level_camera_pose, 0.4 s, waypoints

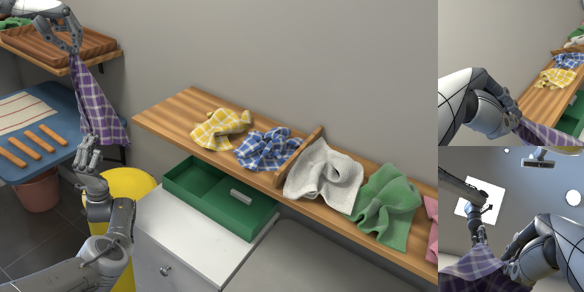R -304 566 759, 19 -75 63, -22 -66 -72, 0, tips 18 46 133, 25 59 135, 6 55 133, -11 47 60. L -337 335 807, 31 94 15, -85 34 -40, 0, tips 18 -48 133, 26 -56 135, 6 -55 134, -11 -46 61. Base. Camera 1637, 4 60 80, 100 -7 0
R424642440519425563478434428000t500500500i500500500m500500500r500500500 L416584452531594515415534460000t500500500i500500500m500500500r500500500 B500500500

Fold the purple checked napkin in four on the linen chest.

Rt501517493i498489496m500493497r500499501 L416584452531594514415534460000t501484492i497508496m499507497r500501500
